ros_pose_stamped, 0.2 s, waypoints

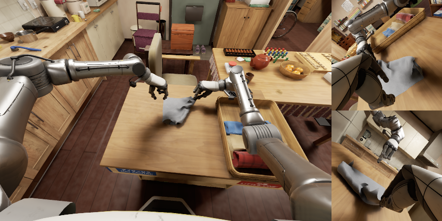R 717 -130 58, 2 52 -85, 4 85 52, 0, tips 16 38 136, 19 49 133, 7 48 68, -12 46 60. L 651 74 108, 5 -1 -100, -6 100 -1, 19, tips 14 -26 134, 16 -75 136, 7 -46 80, -11 -44 71. Base. Camera 133 5 637, 63 4 -78, 7 -100 0
right_pose: {position: {x: 0.7167, y: -0.1302, z: 0.0581}, orientation: {x: 0.024, y: 0.963, z: 0.269, w: 0.005}}
right_gripper: {position: 0.0000}
right_thumb: {thumb_x: 0.0164, thumb_y: 0.0383, thumb_z: 0.1355}
right_index: {index_x: 0.0192, index_y: 0.0488, index_z: 0.1335}
right_middle: {middle_x: 0.0069, middle_y: 0.0484, middle_z: 0.0680}
right_ring: {ring_x: -0.0116, ring_y: 0.0462, ring_z: 0.0604}
left_pose: {position: {x: 0.6508, y: 0.0739, z: 0.1083}, orientation: {x: -0.029, y: 0.999, z: -0.007, w: 0.022}}
left_gripper: {position: 0.0189}
left_thumb: {thumb_x: 0.0145, thumb_y: -0.0258, thumb_z: 0.1342}
left_index: {index_x: 0.0162, index_y: -0.0754, index_z: 0.1356}
left_middle: {middle_x: 0.0071, middle_y: -0.0465, middle_z: 0.0798}
left_ring: {ring_x: -0.0107, ring_y: -0.0438, ring_z: 0.0711}
base: {forward: 0.0000, left: 0.0000, turn_left: 0.000}

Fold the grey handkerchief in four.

right_pose: {position: {x: 0.7165, y: -0.1301, z: 0.0583}, orientation: {x: 0.023, y: 0.962, z: 0.270, w: 0.005}}
right_thumb: {thumb_x: 0.0224, thumb_y: 0.0811, thumb_z: 0.1145}
right_index: {index_x: 0.0259, index_y: 0.0161, index_z: 0.1119}
left_pose: {position: {x: 0.7292, y: 0.0362, z: 0.0685}, orientation: {x: -0.012, y: 0.998, z: -0.011, w: 0.058}}
left_gripper: {position: 0.0177}
left_thumb: {thumb_x: 0.0146, thumb_y: -0.0258, thumb_z: 0.1342}
left_index: {index_x: 0.0161, index_y: -0.0754, index_z: 0.1357}
left_middle: {middle_x: 0.0070, middle_y: -0.0467, middle_z: 0.0797}
left_ring: {ring_x: -0.0107, ring_y: -0.0436, ring_z: 0.0709}
base: {forward: 0.0000, left: -0.0001, turn_left: 0.000}
